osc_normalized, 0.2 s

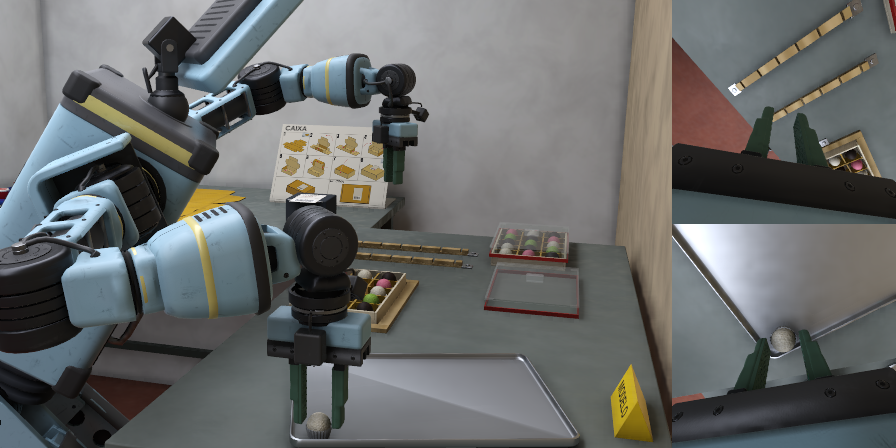R 328 -542 34, 0 0 -100, 91 -41 0, 35. L 590 305 172, 0 0 -100, 35 -94 0, 25. Base. Camera 221 -1430 458, 14 97 -22, 99 -14 1

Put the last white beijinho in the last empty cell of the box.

[0.000, 0.000, 0.000, 0.000, 0.000, 0.000, 0.42, 0.000, 0.000, 0.000, 0.000, 0.000, 0.000, 0.54, 0.000, 0.000, 0.000]
